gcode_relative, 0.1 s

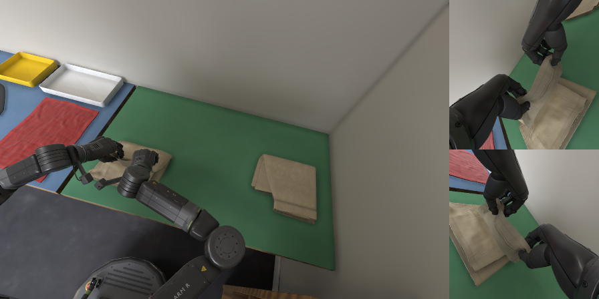R 542 -73 152, 22 -1 -98, 88 43 19, 0, tips 16 44 122, 20 59 125, 4 58 125, -13 53 122, -27 55 109. L 547 48 152, 21 0 -98, -86 47 -19, 2, tips 17 -43 122, 21 -60 126, 4 -59 125, -13 -53 121, -27 -54 109. Base. Camera 227 -371 885, 54 3 -84, 22 -97 11

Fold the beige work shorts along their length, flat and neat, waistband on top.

T1 G91 G1 X-6.8 Y0.7 Z-2.0 A0.0 B-1.9 C0.0 S0.0
T2 G91 G1 X-6.3 Y0.7 Z-2.0 A0.0 B-2.1 C0.1 S0.0
